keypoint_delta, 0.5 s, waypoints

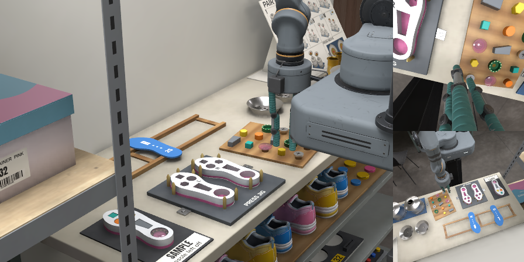R 205 672 1431, 0 100 -1, -41 1 91, 35. Camera 740, -1 41 91, 100 2 0

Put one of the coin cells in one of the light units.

R532523524500500501501500501
